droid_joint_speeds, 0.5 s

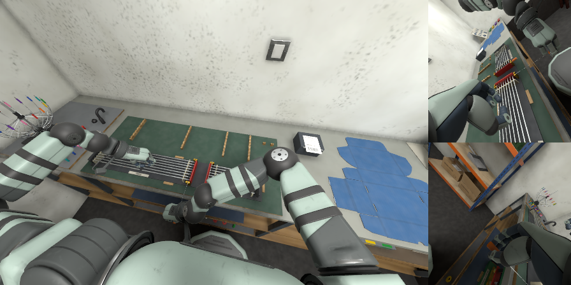R joints 84 -13 67 110 35 30 -70, 203 195 47, -1 0 -100, 3 100 0, 8, tips 12 28 105, 20 48 106, 5 49 106, -8 35 50. L joints 141 96 44 114 69 -24 -131, 355 355 156, -1 -1 -100, -41 91 -1, 3, tips 14 -28 91, 15 -51 92, 5 -37 62, -8 -34 55. Torso joints 726. Base. Head 12 52. Camera 127 19 692, 60 13 -79, 21 -98 0

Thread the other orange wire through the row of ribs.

[0.01, 0.03, 0.00, -0.03, -0.03, -0.05, -0.04, 1.00, 0.000, 0.000, 0.000, 0.000, 0.000, 0.000, 0.000, 0.000, 0.000, 0.000, 0.000, 0.000, 0.00, 0.00, 0.00, 0.00, 0.00, 0.00, 0.00, 0.96, 0.000, 0.000, 0.000, 0.000, 0.000, 0.000, 0.000, 0.000, 0.000, 0.000, 0.000, 0.000, 0.000, 0.000, 0.000, 0.000, 0.00, 0.00]
